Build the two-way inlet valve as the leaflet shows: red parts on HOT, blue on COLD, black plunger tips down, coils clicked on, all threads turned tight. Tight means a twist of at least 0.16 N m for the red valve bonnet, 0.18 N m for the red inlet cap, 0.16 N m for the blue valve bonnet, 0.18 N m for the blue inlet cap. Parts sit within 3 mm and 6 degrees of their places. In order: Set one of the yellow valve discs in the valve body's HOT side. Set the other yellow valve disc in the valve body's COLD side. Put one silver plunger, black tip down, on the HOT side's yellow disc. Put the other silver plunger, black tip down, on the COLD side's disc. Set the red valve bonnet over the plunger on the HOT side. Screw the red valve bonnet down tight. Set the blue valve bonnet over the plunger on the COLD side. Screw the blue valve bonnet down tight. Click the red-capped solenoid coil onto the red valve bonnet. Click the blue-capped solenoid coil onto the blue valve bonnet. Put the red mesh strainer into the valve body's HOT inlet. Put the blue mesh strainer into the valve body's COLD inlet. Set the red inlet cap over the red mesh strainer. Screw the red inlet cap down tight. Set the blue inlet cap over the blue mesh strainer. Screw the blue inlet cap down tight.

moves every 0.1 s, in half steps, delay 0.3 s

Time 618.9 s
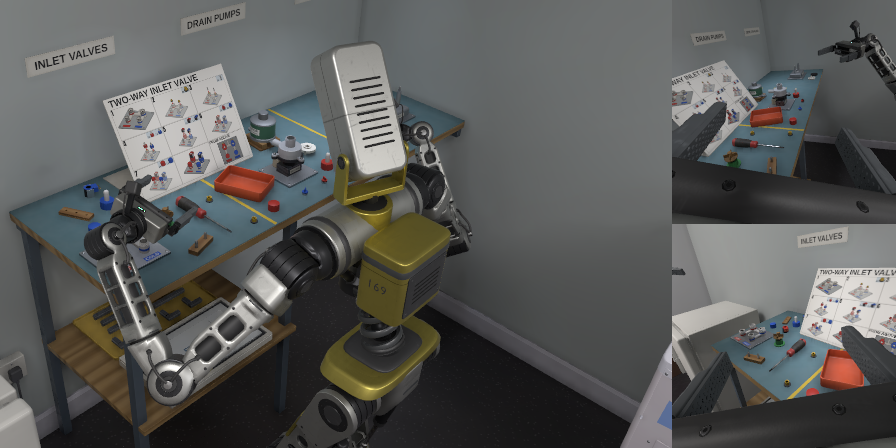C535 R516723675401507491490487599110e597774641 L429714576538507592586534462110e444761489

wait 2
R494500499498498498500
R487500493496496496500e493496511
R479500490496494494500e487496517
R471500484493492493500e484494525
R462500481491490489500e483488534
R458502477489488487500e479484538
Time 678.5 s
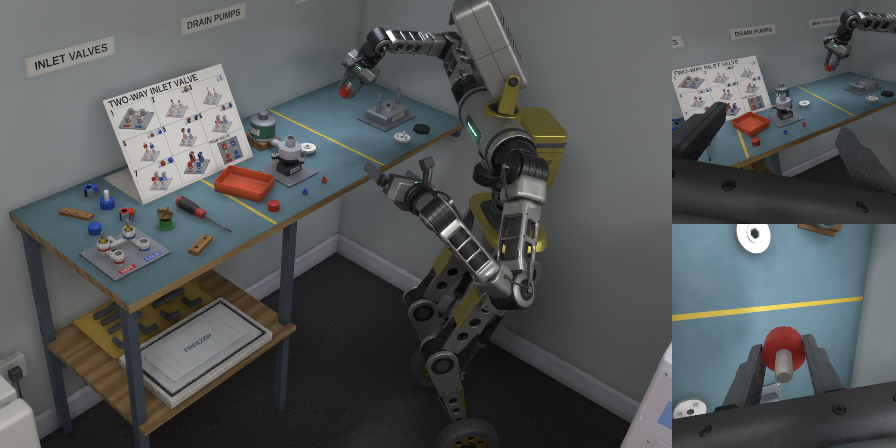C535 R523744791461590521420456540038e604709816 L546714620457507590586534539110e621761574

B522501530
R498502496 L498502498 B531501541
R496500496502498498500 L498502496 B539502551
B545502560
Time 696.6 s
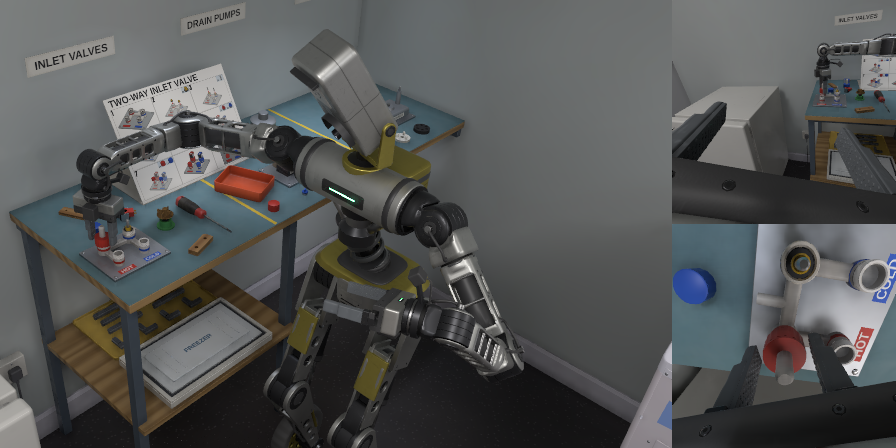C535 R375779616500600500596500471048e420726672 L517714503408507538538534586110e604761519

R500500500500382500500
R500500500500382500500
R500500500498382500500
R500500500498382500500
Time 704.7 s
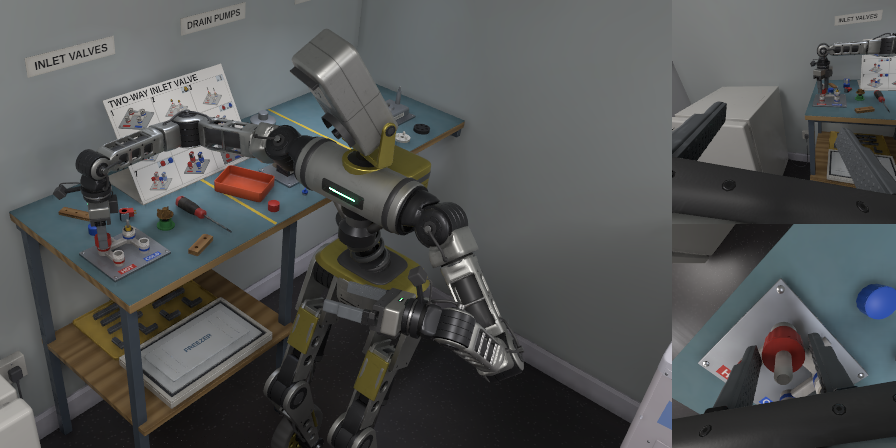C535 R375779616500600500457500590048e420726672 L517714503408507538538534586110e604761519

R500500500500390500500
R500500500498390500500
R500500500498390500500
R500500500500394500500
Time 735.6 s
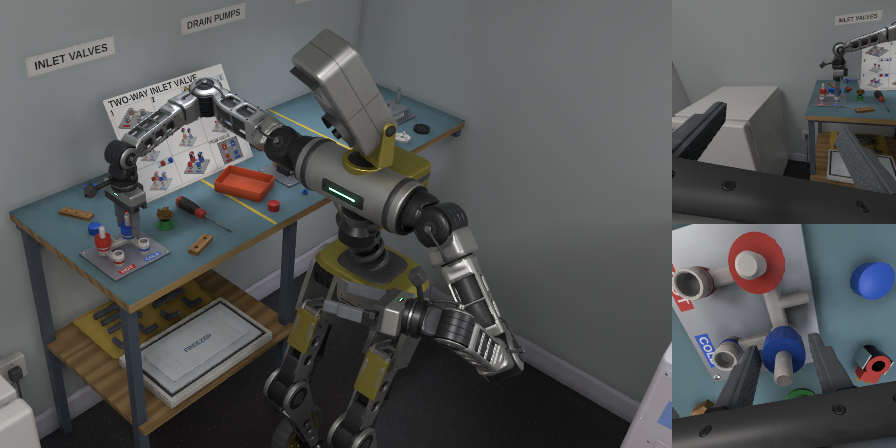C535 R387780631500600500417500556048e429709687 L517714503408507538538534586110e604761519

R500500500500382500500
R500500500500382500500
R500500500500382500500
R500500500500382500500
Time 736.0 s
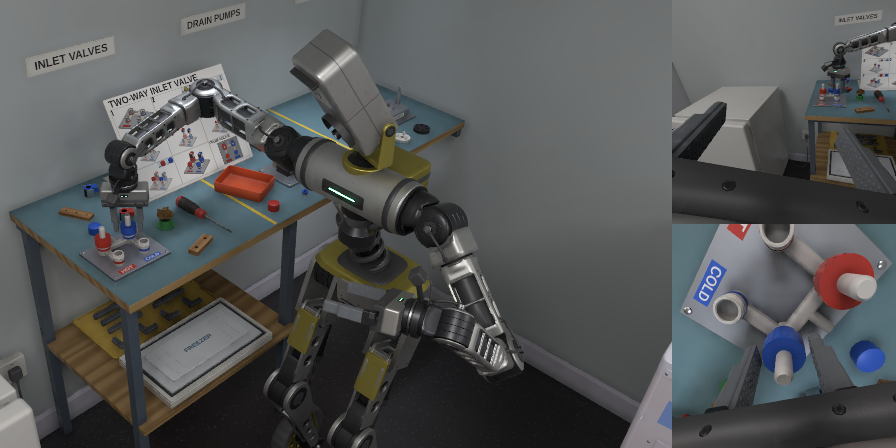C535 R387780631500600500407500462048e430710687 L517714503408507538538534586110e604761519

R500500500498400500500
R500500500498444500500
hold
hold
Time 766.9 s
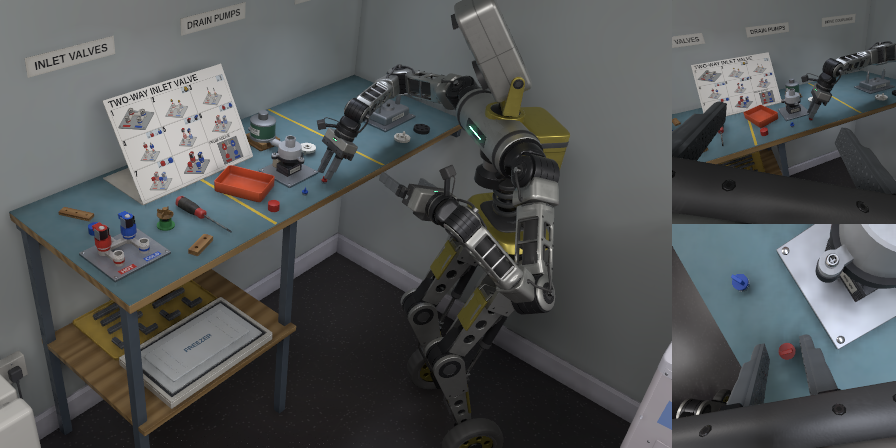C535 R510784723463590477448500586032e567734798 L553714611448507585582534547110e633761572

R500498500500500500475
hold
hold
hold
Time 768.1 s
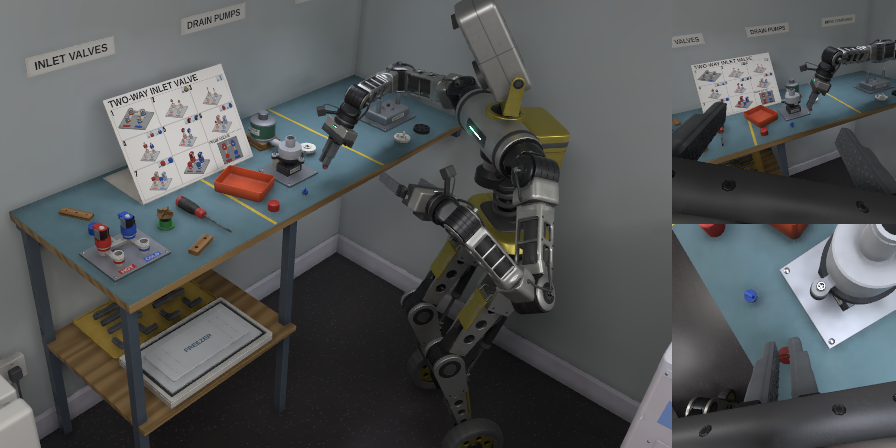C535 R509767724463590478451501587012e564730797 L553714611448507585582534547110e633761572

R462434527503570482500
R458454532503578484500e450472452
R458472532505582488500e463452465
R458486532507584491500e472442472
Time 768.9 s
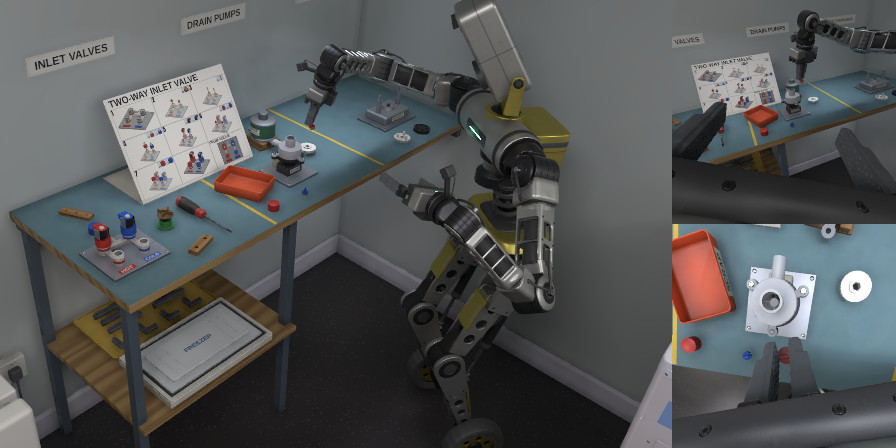C535 R494745735477596514547499588012e547714782 L553714611448507585582534547110e633761572

R460498531515576513500e480454453
R468498525513562513500e485466459
R477498518511544513500e489476469
R487500509507524507500e495490482
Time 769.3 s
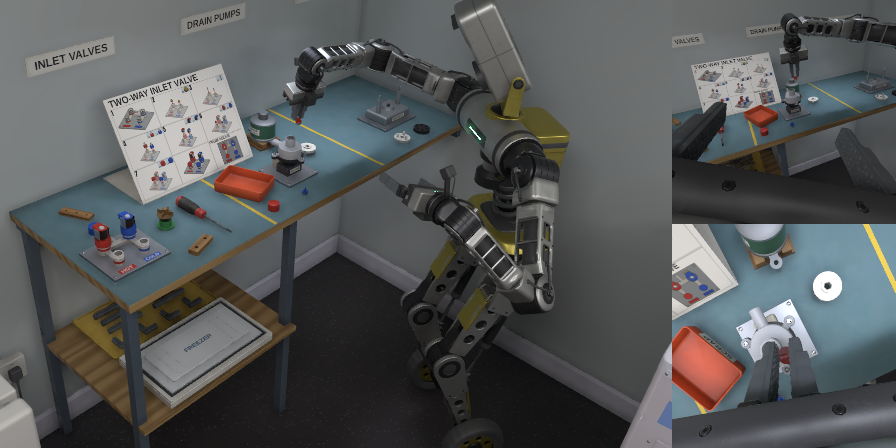C535 R486745741485593533586496551012e544705776 L553714611448507585582534547110e632761572

Re497496492
hold
hold
B501500501
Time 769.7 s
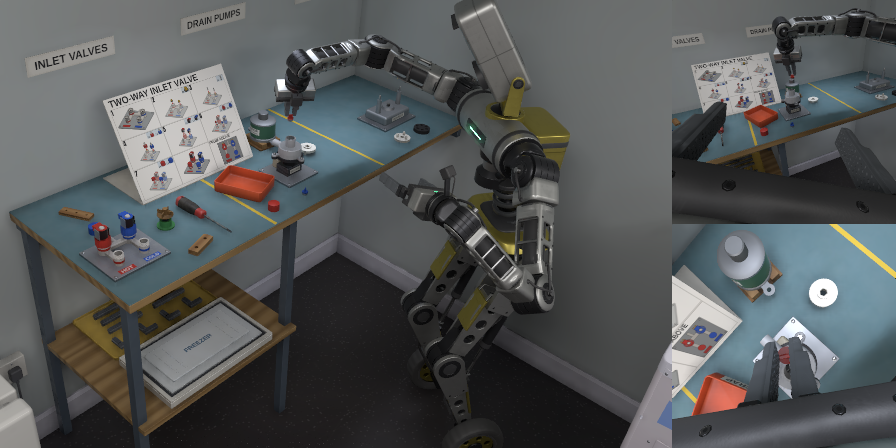C535 R482744744489590542597500525012e541700768 L553714611448507585582534547110e632761572

B506500505
B515500514
R498502500500500500500 B525501524
R498502496 B535501533
B545502542
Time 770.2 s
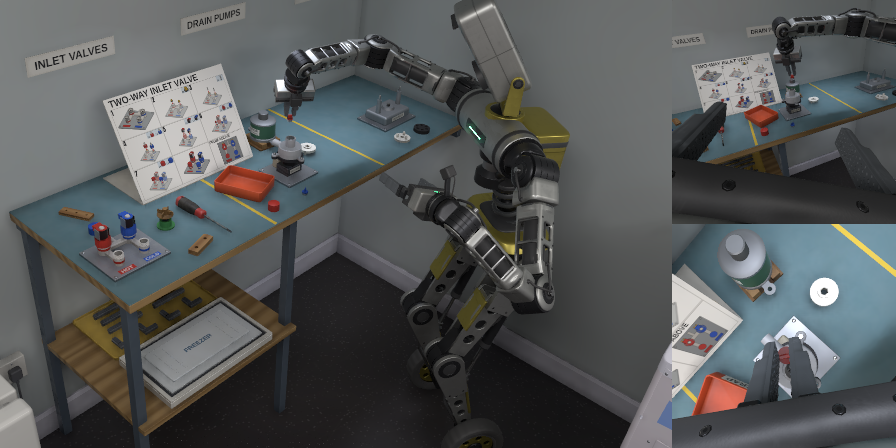C535 R480744742488590542596500526012e537700766 L553714610447507585581534548110e632761571

L500500498 B553502550
B559503555
R498500498 L500502498 B563503560
R498500498 B566504563
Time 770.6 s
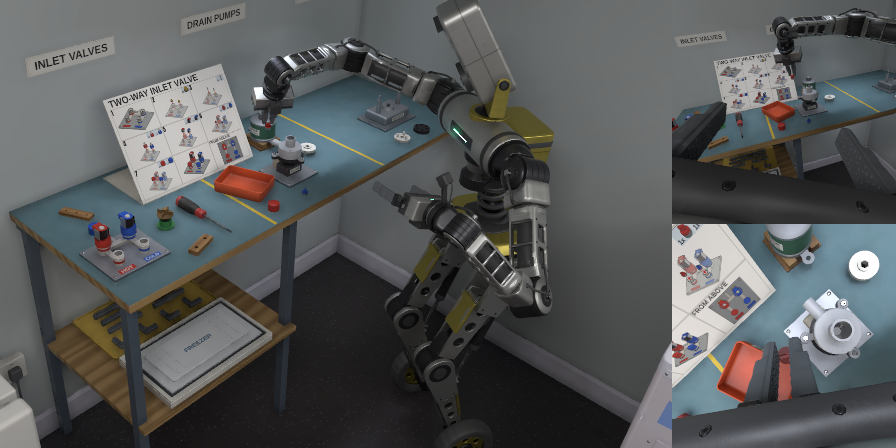C535 R459744720484590540593500537012e511700748 L546714596438507578575534556110e629761566

B568504565
B568504565
B566504563
B562504559
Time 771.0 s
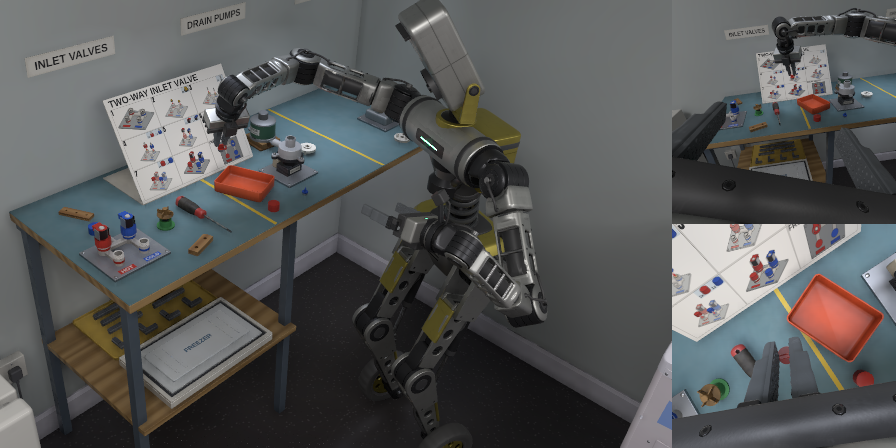C535 R430744678477590537585500553012e476700714 L538714572425507566564534569110e625761558

B557503554
B551502549
B543502542
B534501533
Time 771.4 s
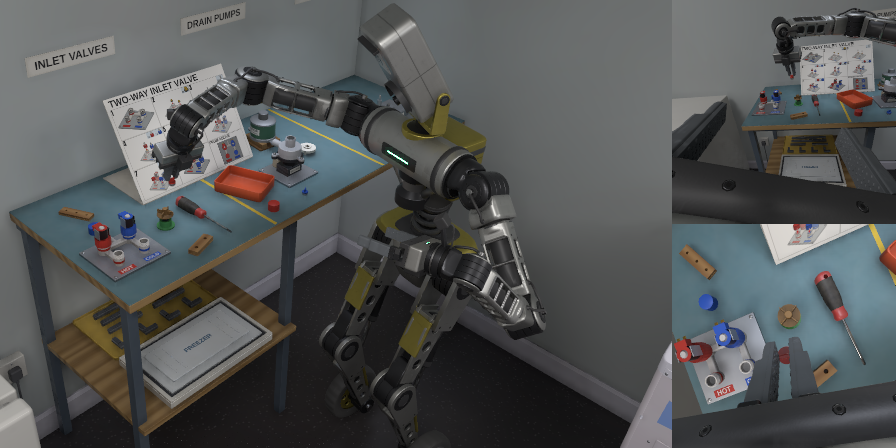C535 R409744631471590532574500568012e448700676 L535714547414507551550533580110e623761549

R502498504 B524501523
B514500513
R500498506 L498498502
hold
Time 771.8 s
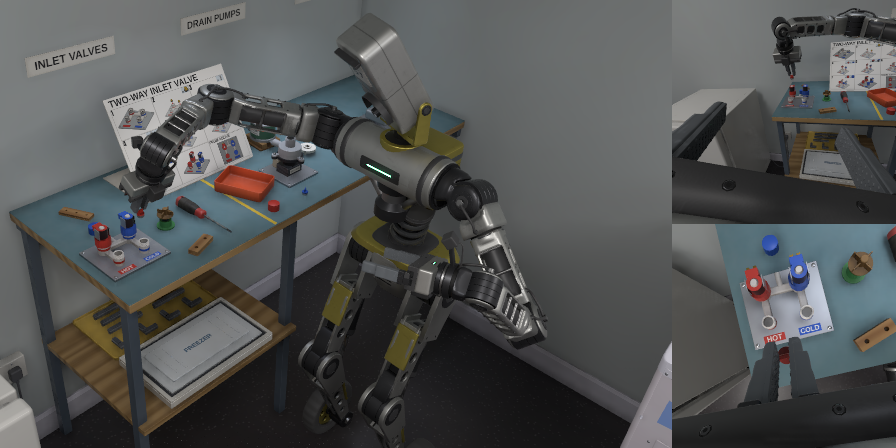C535 R401744602467590529566500575012e437700656 L535714532409507542541533585110e623761545

hold
hold
hold
hold
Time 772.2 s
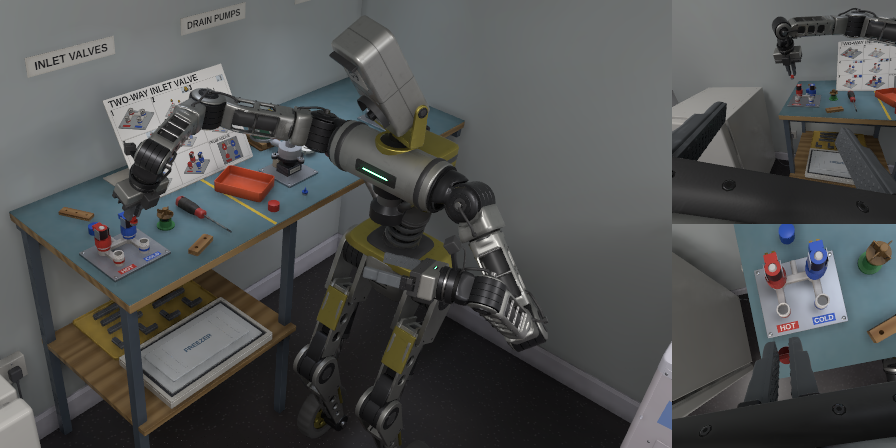C535 R400744596467590528564500577012e434700651 L535714529408507540540534586110e622761543

hold
R485526511
R470554523
R458574532
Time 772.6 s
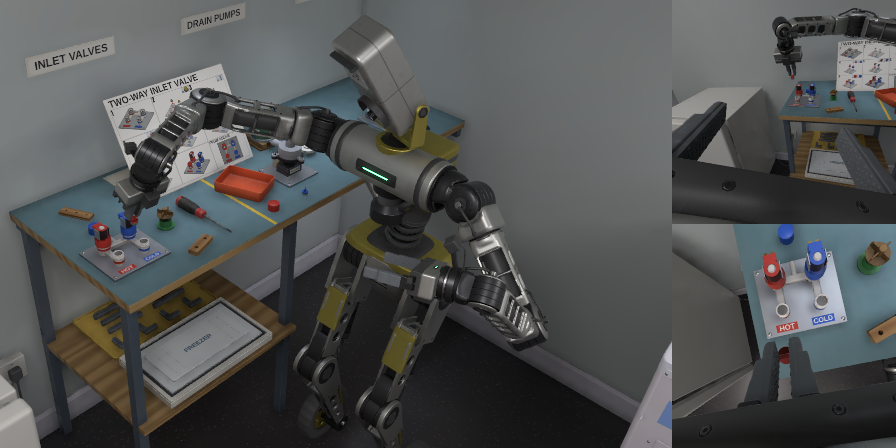C535 R400744596467590528564500577012e435700651 L535714529408507540539534586110e622761543

R457578534
R455578534
R458576532
R470564523
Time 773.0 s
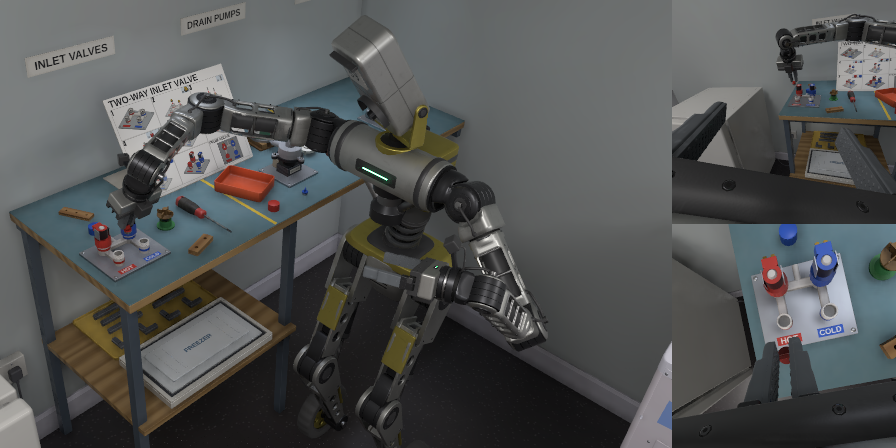C535 R393756601467590528564500577012e433704654 L535714529408507540539534586110e622761543

R483548513
R492524505
R498508502
hold
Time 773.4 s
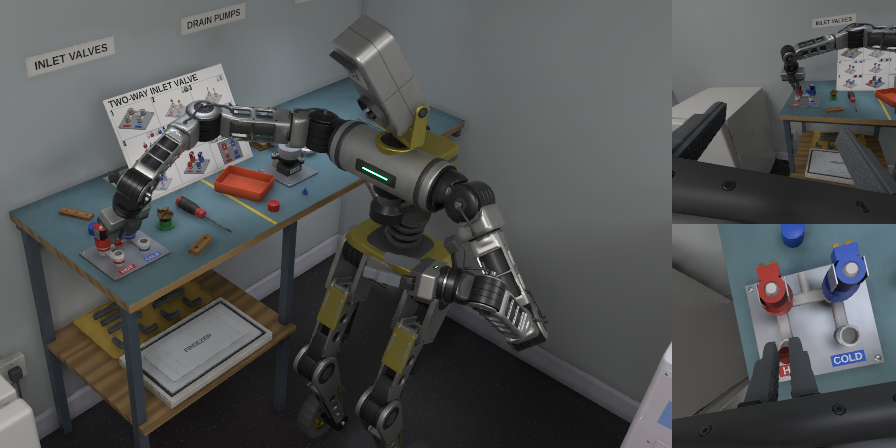C535 R385772607467590528564500577012e432712657 L535714529408507540539534586110e622761543

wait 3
R500506500
R500512500
R500516500
R500518500
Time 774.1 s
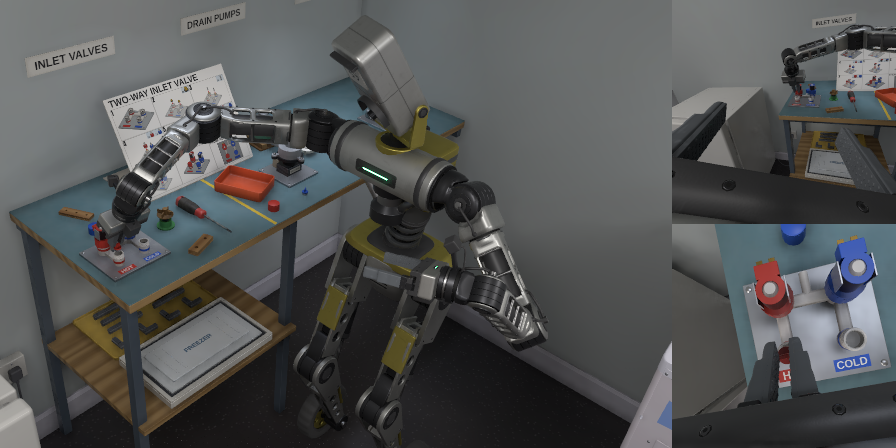C535 R385773607466590528564500577012e432713657 L535714529408507540539534586110e622761543

R500518502
R500518500
R500510500
hold
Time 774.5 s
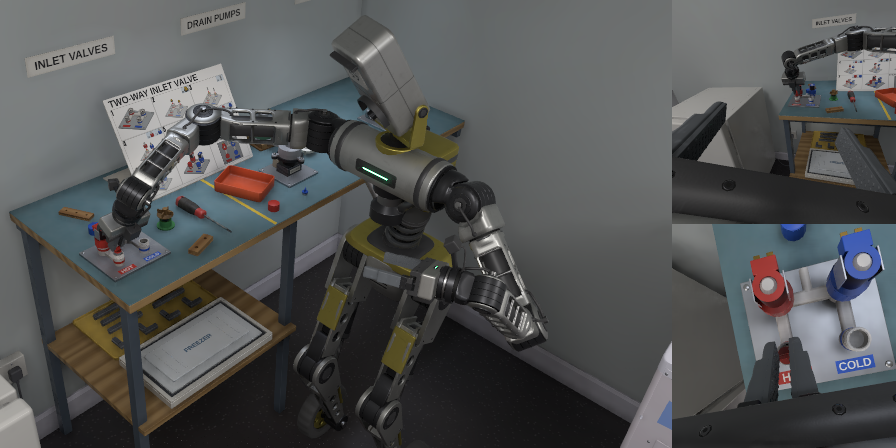C535 R385777607466590528564500577012e432714657 L535714529408507540539534586110e622761543

hold
R502502500500500500511
hold
R500502500
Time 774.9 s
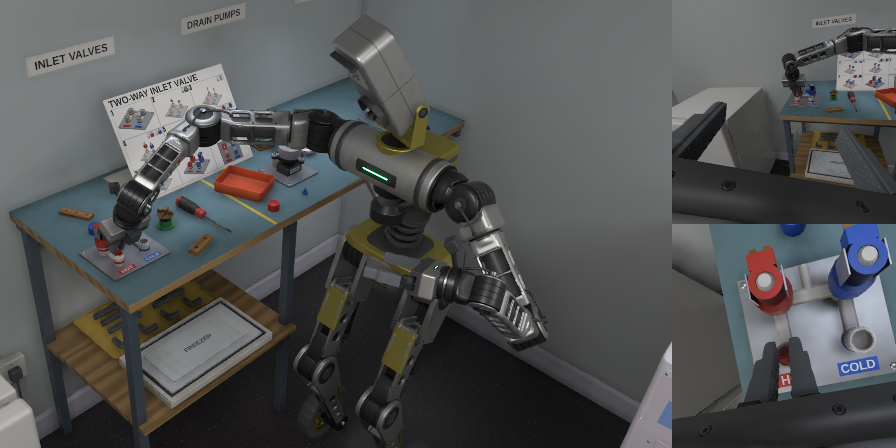C535 R385778607466590528564500577012e432715657 L535714529408507540539534586110e622761543

hold
R502482500
R504452500500498500500
R522436500500492498509
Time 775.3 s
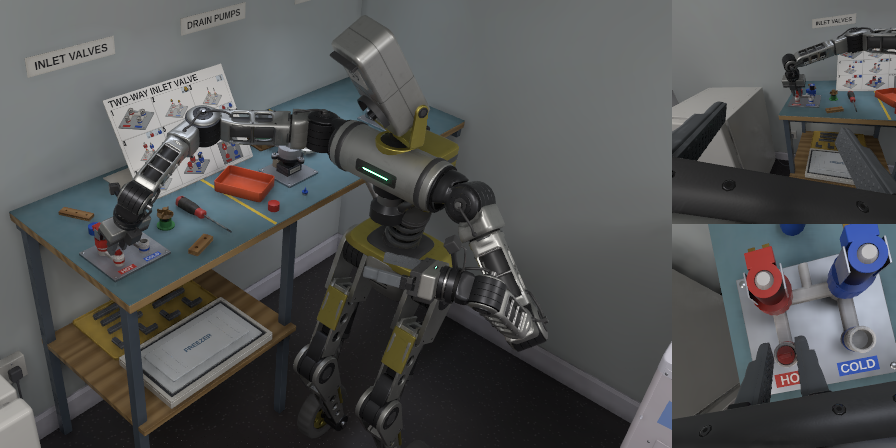C535 R385778607466590528564500577023e432715657 L535714529408507540539534586110e622761543

R554440500500484498500
R578452500500478498500e502470546
R588462499500474500500
R592468500500472500500
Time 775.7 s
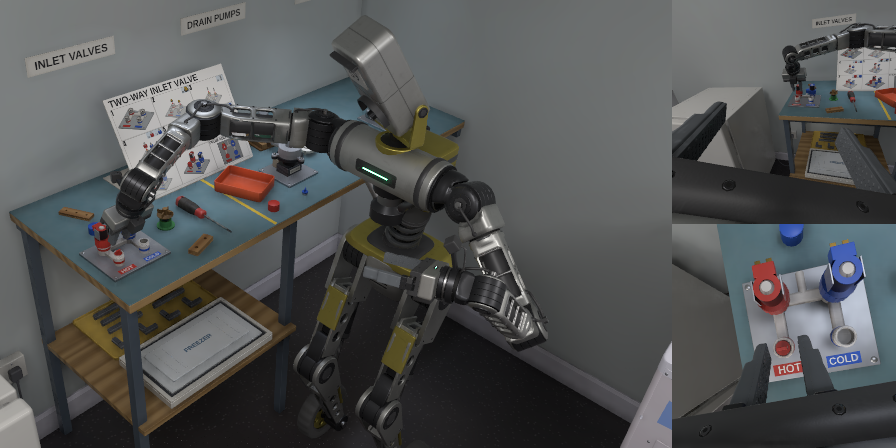C535 R391767607465590526559500581032e432710662 L535714529408507540539534586110e622761543

R594472500500472500500
R594472500500472500500
R592472498502472500500
R580476497502476500500
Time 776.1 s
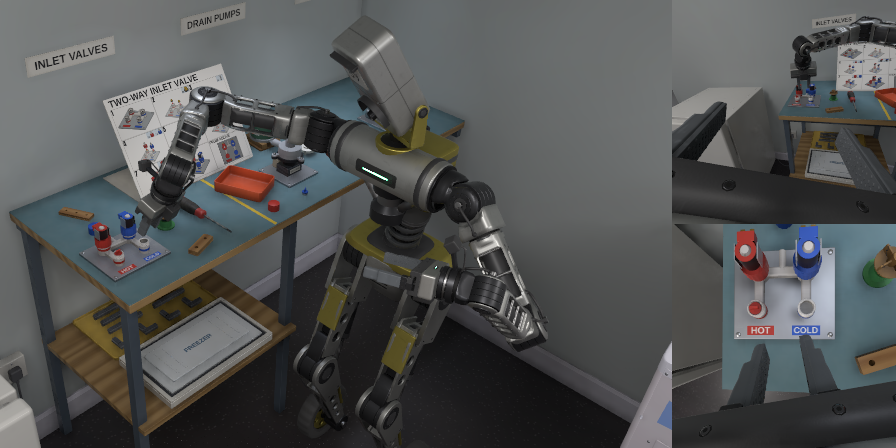C535 R410760607460590518542501591032e432706670 L535714529408507540540534586110e622761543

R562480499502482500500
R538488499500488500500
R516496499
R504500500
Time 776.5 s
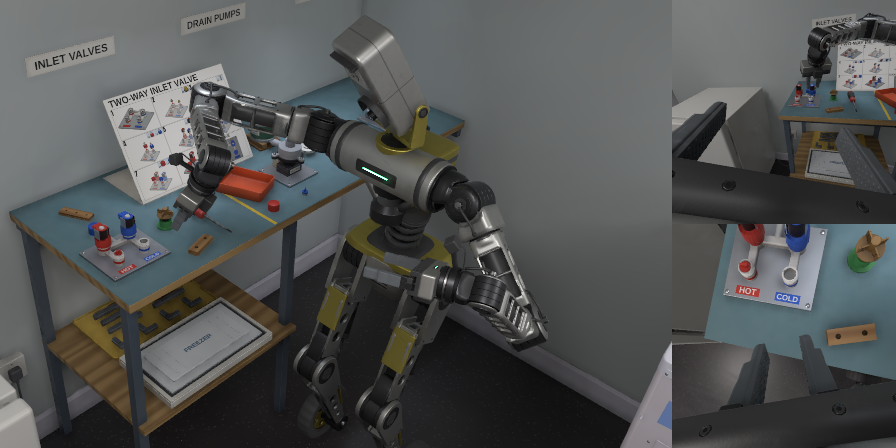C535 R427754607457590511525500597032e432704671 L535714529408507540539534586110e622761543

hold
hold
B497500500
B491500500
B483500500
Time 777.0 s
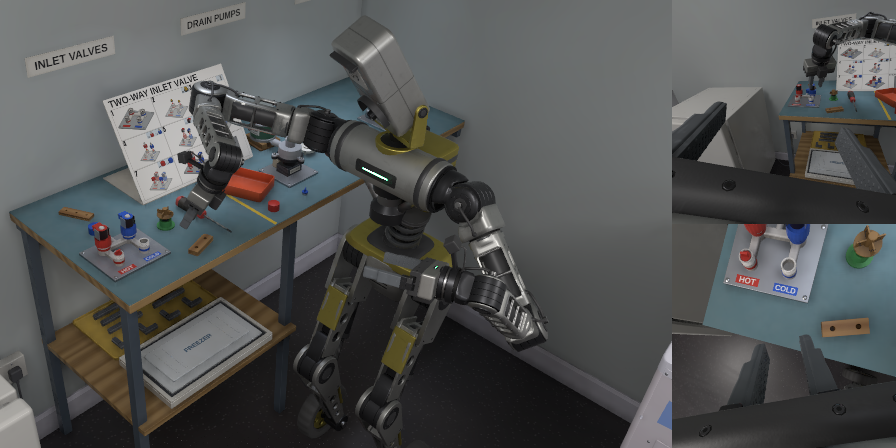C535 R430754607457590510523500597032e433704671 L535714529408507540539534586110e622761543

B473500500
B464500500
R502498502500500500500 B456500500
B449500500
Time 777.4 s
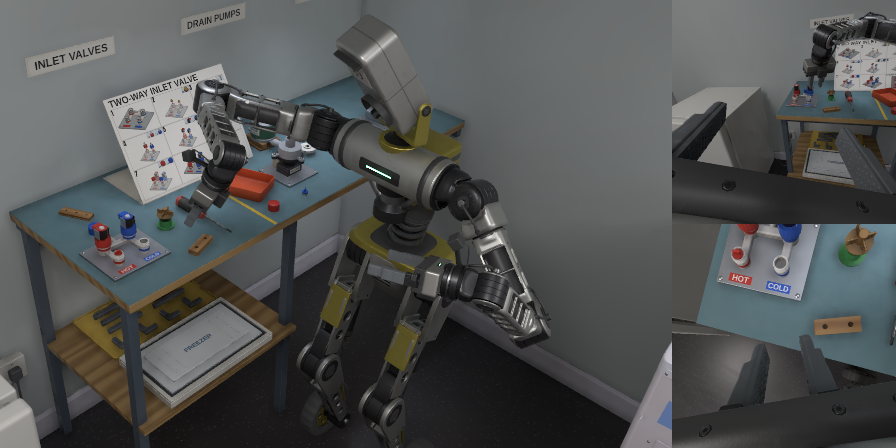C535 R434754612457590510523500597032e437704676 L539714534408507540540533586110e627761548

B443500499
B438500499
B435500500
B432500500
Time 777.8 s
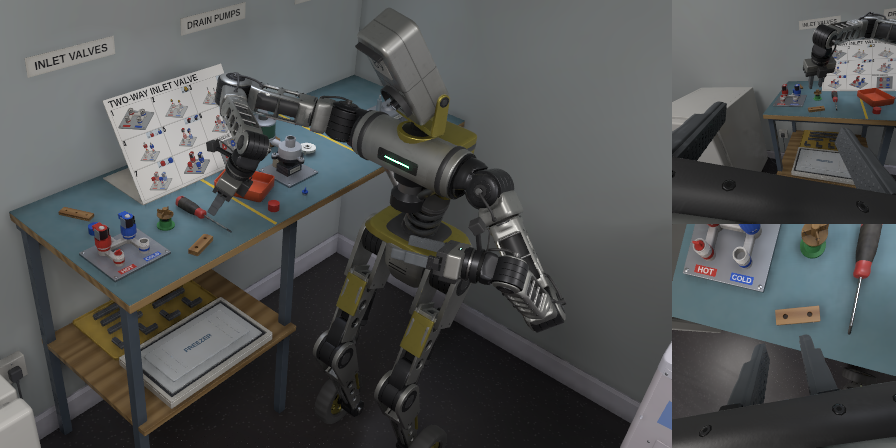C535 R445754626457590510523500597032e446704688 L551714548408507540540533586110e636761560

B430500500
B430500500
B431500500
B434500499
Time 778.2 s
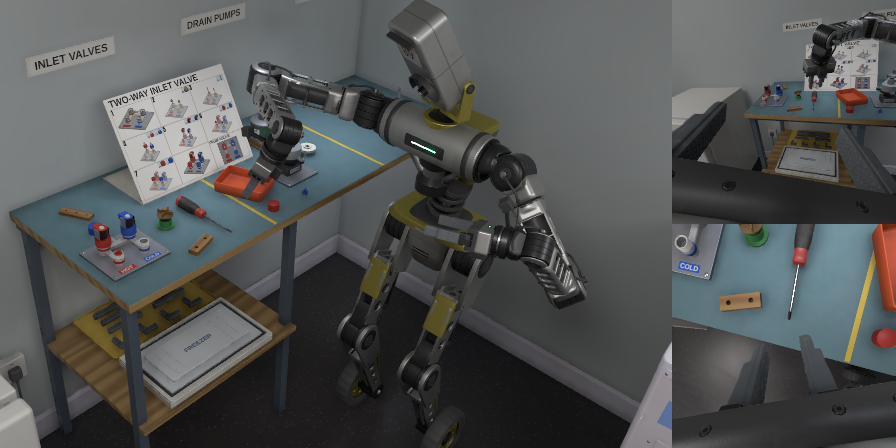C535 R466754651457590510523500597032e469704715 L572714573408507540540533585110e659761587

B437500499
B442500500
B448500500
B455500500
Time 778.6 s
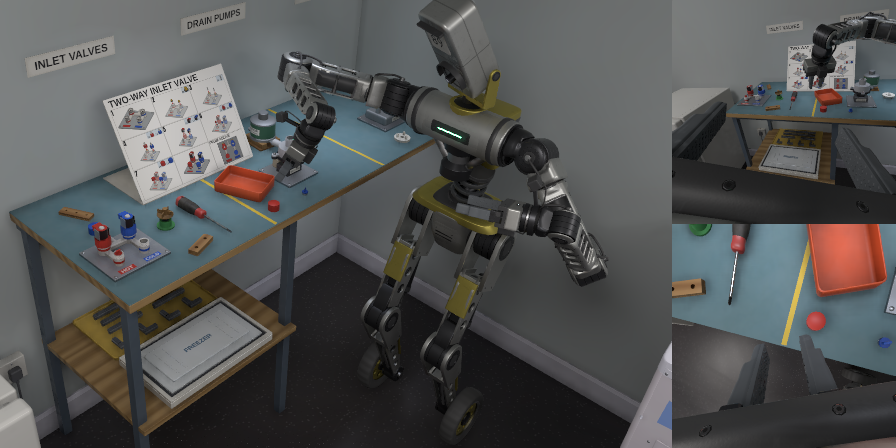C535 R485754674457590510523500597032e488704737 L590714595409507540540534585110e677761609

B462500500
B470500500
B479500500
B489500500
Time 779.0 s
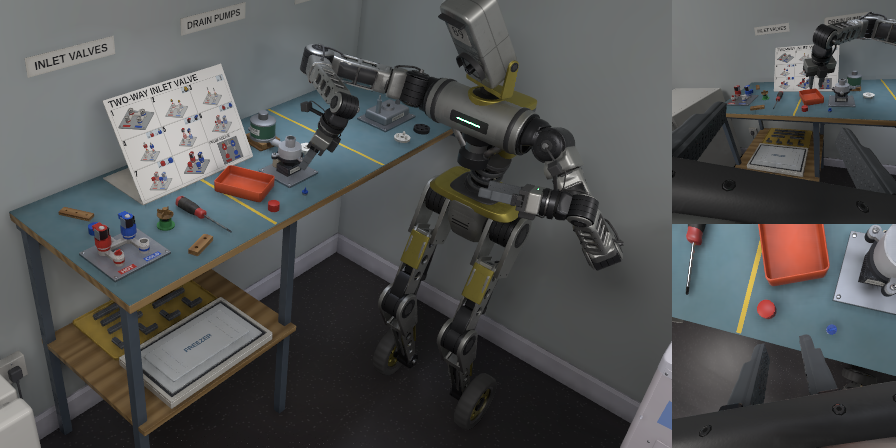C535 R497754688457590510523500597032e499704750 L602714609408507540540534585110e688761622

R498502498
hold
hold
hold
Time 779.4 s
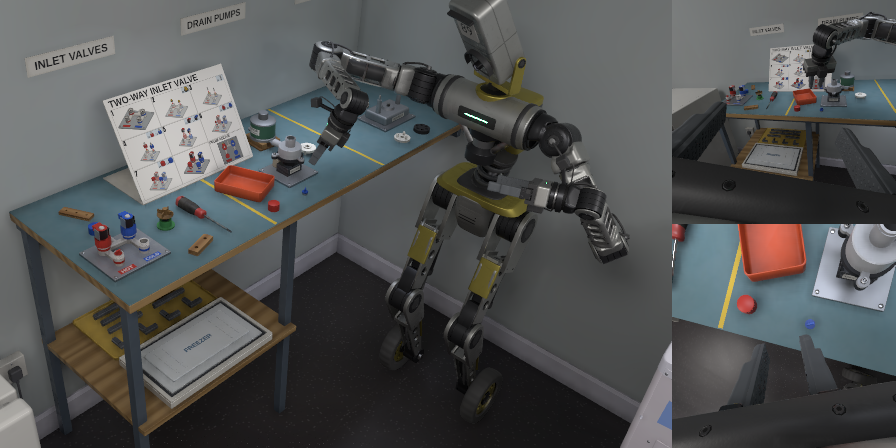C535 R502753694457590510523500597032e505704757 L607714615408507540540534585110e694761629

hold
hold
R497534516500496500500
R495568535500492500500
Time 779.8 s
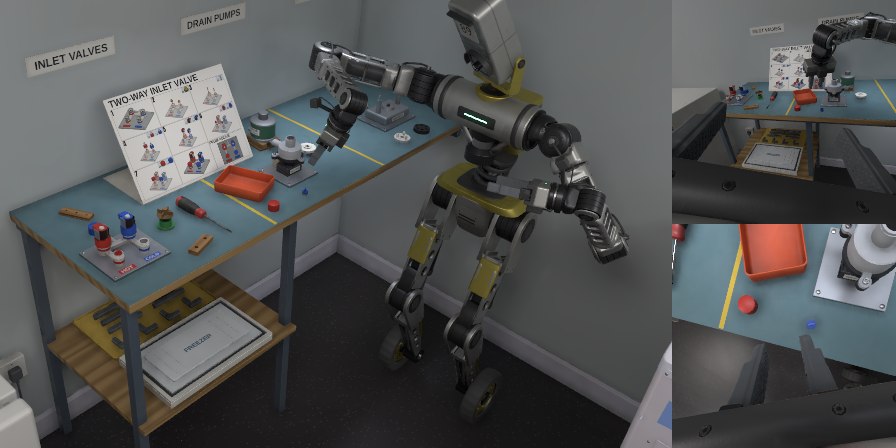C535 R501754694457590510523500597032e505704757 L607714615409507540540534585110e694761629

R494588547500490500500
R492592547500488500500
R487586535500492500500
R482574524500494500500
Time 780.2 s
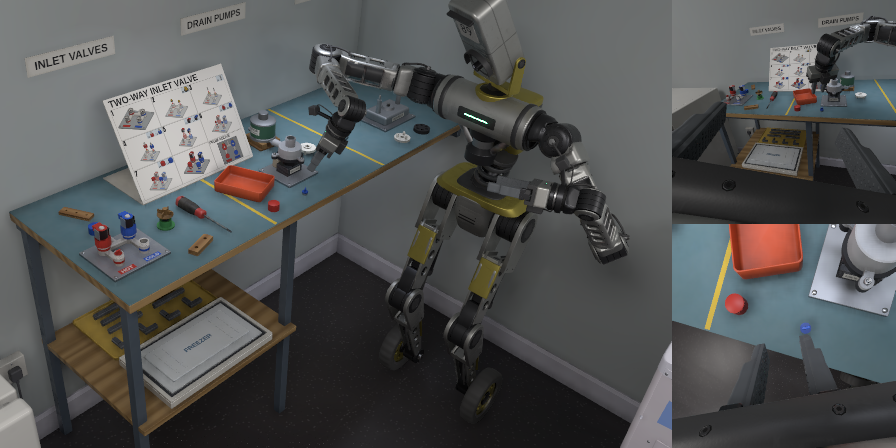C535 R501766700457590508518500598032e505709764 L607714615409507540540534585110e694761629

R479560512
R478546506
R488526503e498502498
R496508500e498496498
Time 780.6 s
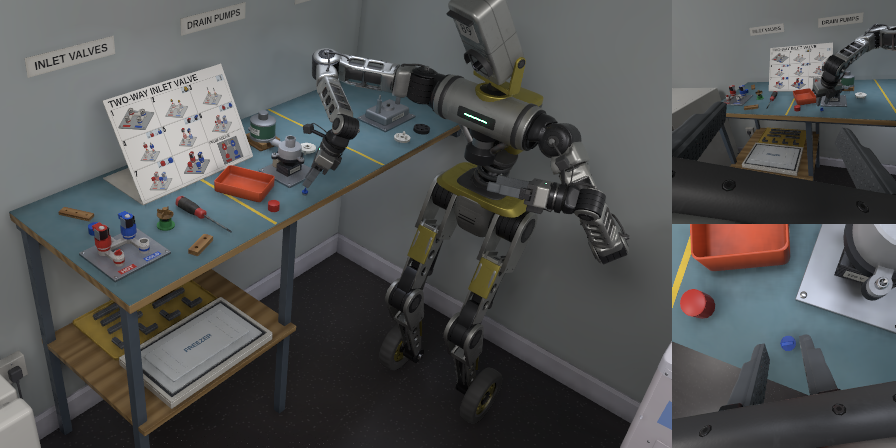C535 R497782705456590506514500599032e506715770 L607714615409507540540534585110e694761629

hold
hold
hold
hold
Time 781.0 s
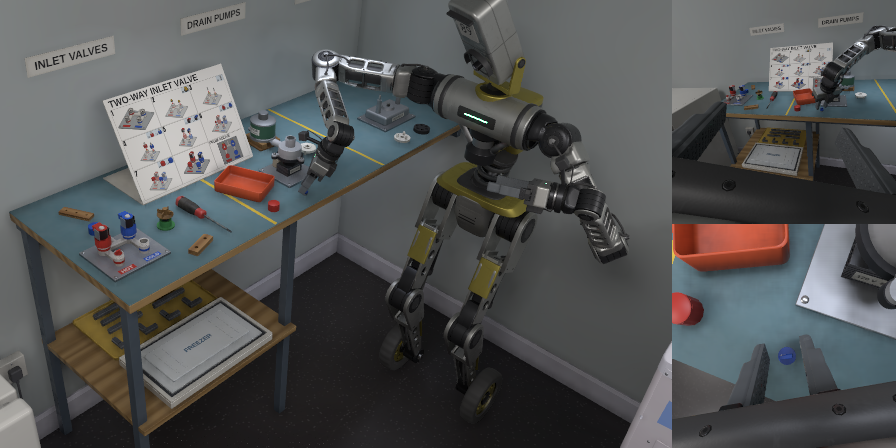C535 R495785706456590506514500599032e506716770 L607714615409507540540534585110e694761629

R500500500500500500476
hold
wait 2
R500482500500502500500
R498450500500504500500
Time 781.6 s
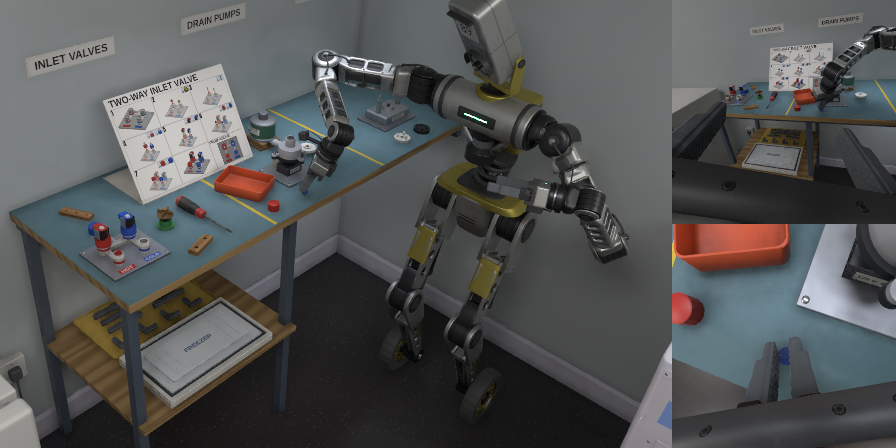C535 R495785706456590506514500599012e506716770 L607714615409507540540534585110e694761629

R490424497500514498500
R475414494500534498500
R463414489500550498500
R457416488500558500500e492466454
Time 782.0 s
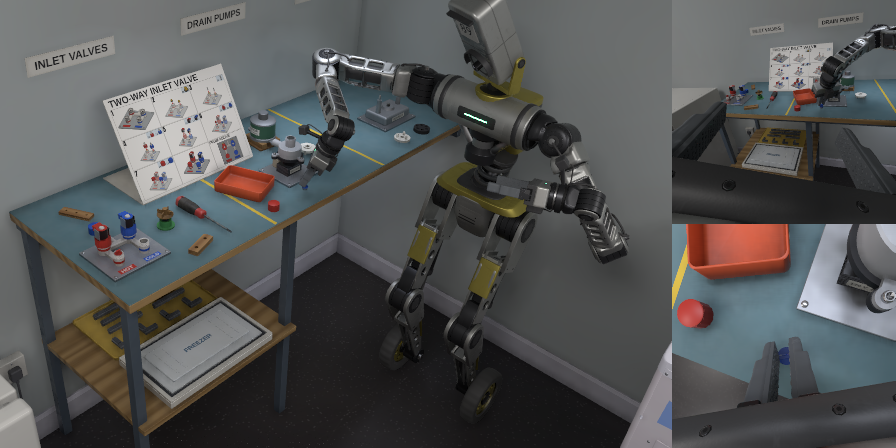C535 R494776705457590508518500598012e506713771 L607714615409507540540534585110e694761629

R459426487500554502500e494466452
R467442491502544502500
R479464494502528502500
hold
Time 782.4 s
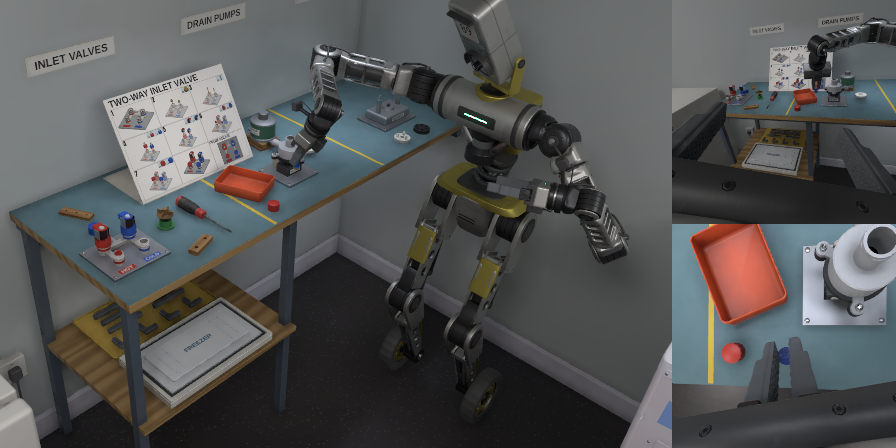C535 R486758703464590523554500584012e505707762 L607714615409507540540534585110e694761629

R498496500500502502500
hold
hold
R500502500
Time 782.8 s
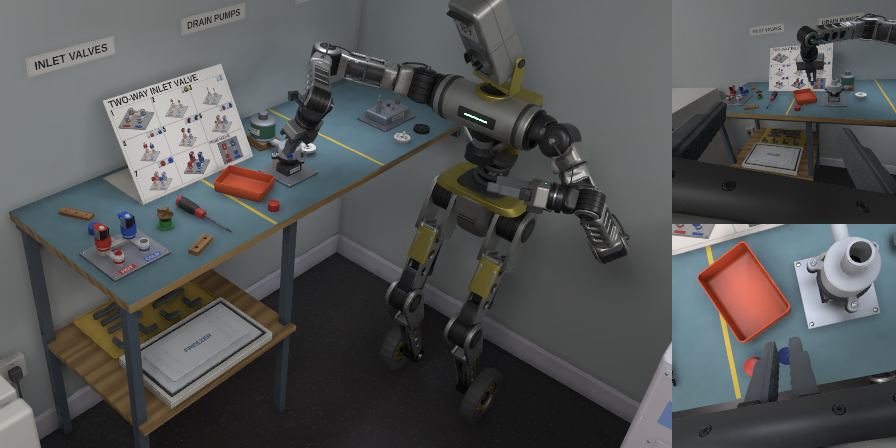C535 R483754702466590528564500576012e505705758 L607714615409507540540534585110e694761629

hold
R498502500
R498502500
hold
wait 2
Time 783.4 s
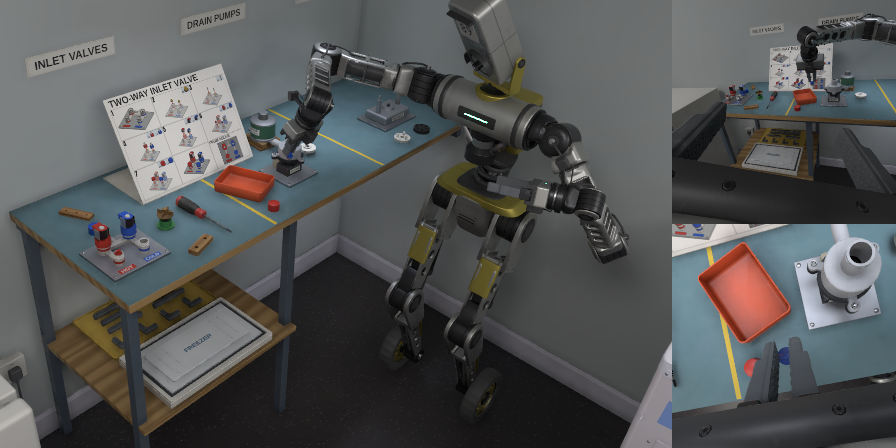C535 R483754702466590529565500576012e505705758 L607714615409507540540534585110e694761629

B502500500
B509500500
B518500500
B527500500
B535500501
B543500501
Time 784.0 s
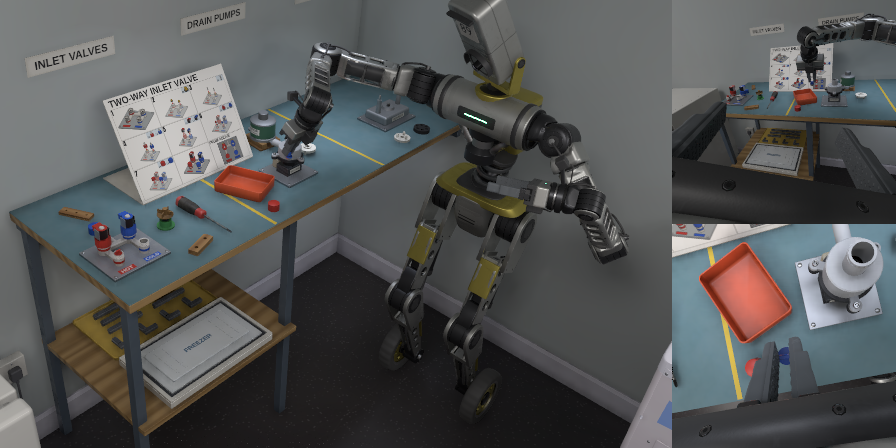C535 R482754701466590528565500576012e504705757 L607714614409507540540534585110e693761628

B550500501
B556500500
B561500501
B565500501
